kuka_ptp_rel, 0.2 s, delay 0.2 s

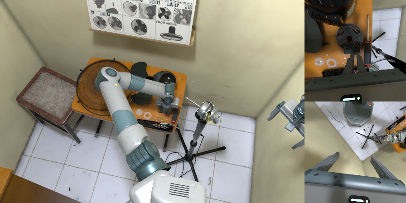R joints 120 8 -95 76 -61 97 -111, 597 35 1201, 0 0 -100, 0 100 0, 128. L joints 27 83 -62 112 -111 61 -99, 383 534 695, 0 0 -100, 75 -66 0, 11. Torso joints 681. Base. Camera -13 -29 2259, 21 39 -90, 85 -52 -3

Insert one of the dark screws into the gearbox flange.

L: PTP_REL {A1 0.04, A2 -0.10, A3 0.01, A4 -0.24, A5 0.08, A6 -0.01, A7 -0.19}
